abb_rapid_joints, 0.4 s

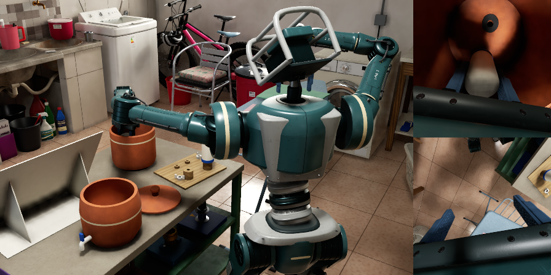R joints 135 37 -96 110 -49 98 -106, 332 -119 359, 0 0 -100, 0 100 0, 110. L joints 107 66 -118 69 -79 82 -42, 483 522 112, -2 0 -100, -68 -73 1, 49. Torso joints 414. Base. Camera -1153 465 865, 90 -15 -41, -16 -99 0
T_ROB_R: MoveAbsJ [135.4,36.8,-96.2,109.5,-48.7,97.8,-106.3], vmax, fine, tool0;
T_ROB_R: g_MoveTo 110.0;
T_ROB_L: MoveAbsJ [106.8,65.9,-117.6,69.0,-79.4,82.2,-42.2], vmax, fine, tool0;
T_ROB_L: g_MoveTo 48.6;
Set_torso [414.3];
Set_base [0.0,0.0,0.0];

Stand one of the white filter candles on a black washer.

T_ROB_L: MoveAbsJ [105.6,65.8,-117.6,68.9,-79.4,80.9,-42.2], vmax, fine, tool0;
T_ROB_L: g_MoveTo 40.4;
Set_base [0.0,-0.1,0.0];
